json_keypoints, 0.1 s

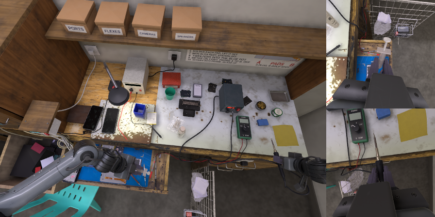R 247 -577 952, 30 -5 -95, -15 -99 0, 20. L 264 104 958, -17 -47 -87, -94 35 0, 16. Base. Head -6 66. Camera 219 -6 1748, 41 -4 -91, -10 -99 0
{"right": {"points": [211.0, -571.1, 1066.0, 249.7, -556.9, 951.6, 243.7, -596.4, 951.6]}, "left": {"points": [284.9, 160.2, 1062.1, 247.1, 110.7, 958.0, 280.7, 98.1, 958.0]}, "base": [0.0, 0.0, 0.000], "head": [-0.101, 1.151]}

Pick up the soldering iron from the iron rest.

{"right": {"points": [211.4, -570.9, 1066.1, 248.6, -566.5, 951.6, 245.6, -586.3, 951.6]}, "left": {"points": [285.1, 160.4, 1062.3, 250.5, 109.6, 958.2, 277.8, 99.4, 958.2]}, "base": [-24.8, 45.2, -0.011], "head": [-0.098, 1.149]}
